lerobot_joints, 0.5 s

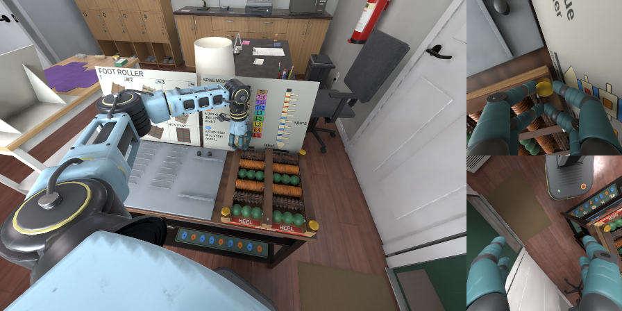R joints 122 84 -91 131 114 -110 -29, 317 -300 264, 0 0 -100, 16 99 0, 112, tips 19 -66 131, 19 66 131, -19 66 131, -19 -66 131. L joints 81 53 -86 87 -90 82 36, 528 271 73, 1 -12 -99, 100 5 1, 19, tips 19 18 130, 19 -17 130, -19 -5 126, -19 5 126. Torso joints 610. Base. Head 33 49. Camera 119 44 547, 55 36 -75, 55 -84 0
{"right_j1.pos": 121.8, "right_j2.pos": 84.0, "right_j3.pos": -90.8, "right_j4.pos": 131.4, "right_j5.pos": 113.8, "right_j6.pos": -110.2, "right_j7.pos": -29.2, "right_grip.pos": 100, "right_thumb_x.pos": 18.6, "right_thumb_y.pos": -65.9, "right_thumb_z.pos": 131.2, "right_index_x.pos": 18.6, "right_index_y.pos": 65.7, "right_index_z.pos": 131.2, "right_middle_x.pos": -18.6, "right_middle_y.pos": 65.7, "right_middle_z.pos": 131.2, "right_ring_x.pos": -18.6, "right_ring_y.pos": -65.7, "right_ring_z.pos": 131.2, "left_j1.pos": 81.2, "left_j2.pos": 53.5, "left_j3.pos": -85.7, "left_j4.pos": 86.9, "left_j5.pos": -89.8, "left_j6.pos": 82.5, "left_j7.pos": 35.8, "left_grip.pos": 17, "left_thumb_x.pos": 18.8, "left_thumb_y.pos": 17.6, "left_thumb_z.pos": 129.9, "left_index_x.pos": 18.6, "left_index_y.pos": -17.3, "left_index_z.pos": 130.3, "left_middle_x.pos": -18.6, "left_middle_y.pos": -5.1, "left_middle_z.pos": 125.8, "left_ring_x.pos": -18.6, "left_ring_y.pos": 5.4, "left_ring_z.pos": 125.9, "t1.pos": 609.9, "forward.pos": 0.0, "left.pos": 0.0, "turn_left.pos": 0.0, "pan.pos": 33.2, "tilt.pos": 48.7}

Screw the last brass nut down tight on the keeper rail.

{"right_j1.pos": 121.9, "right_j2.pos": 84.4, "right_j3.pos": -90.7, "right_j4.pos": 131.6, "right_j5.pos": 113.9, "right_j6.pos": -110.3, "right_j7.pos": -29.3, "right_grip.pos": 100, "right_thumb_x.pos": 18.6, "right_thumb_y.pos": -65.8, "right_thumb_z.pos": 131.2, "right_index_x.pos": 18.6, "right_index_y.pos": 65.7, "right_index_z.pos": 131.2, "right_middle_x.pos": -18.6, "right_middle_y.pos": 65.7, "right_middle_z.pos": 131.2, "right_ring_x.pos": -18.6, "right_ring_y.pos": -65.7, "right_ring_z.pos": 131.2, "left_j1.pos": 82.4, "left_j2.pos": 54.1, "left_j3.pos": -87.5, "left_j4.pos": 92.2, "left_j5.pos": -94.4, "left_j6.pos": 86.4, "left_j7.pos": -25.1, "left_grip.pos": 3, "left_thumb_x.pos": 18.3, "left_thumb_y.pos": -2.7, "left_thumb_z.pos": 120.9, "left_index_x.pos": 18.6, "left_index_y.pos": 13.7, "left_index_z.pos": 113.3, "left_middle_x.pos": -18.6, "left_middle_y.pos": 11.0, "left_middle_z.pos": 115.8, "left_ring_x.pos": -18.6, "left_ring_y.pos": -10.6, "left_ring_z.pos": 116.9, "t1.pos": 610.0, "forward.pos": 0.0, "left.pos": -0.2, "turn_left.pos": 0.0, "pan.pos": 33.2, "tilt.pos": 48.7}
